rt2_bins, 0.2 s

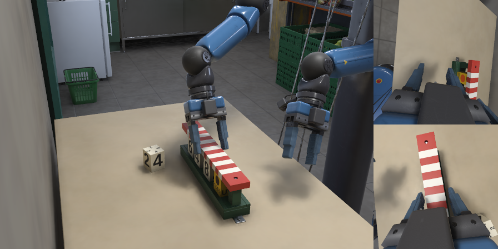R 530 231 100, 1 50 -87, 100 0 1, 62. L 354 355 107, 39 43 -82, 92 -8 39, 58. Base. Camera 868 1059 579, -28 -86 -42, -95 32 -1

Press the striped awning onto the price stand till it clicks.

0 128 128 130 128 128 128 86 128 128 128 128 128 128 99 128 128 128
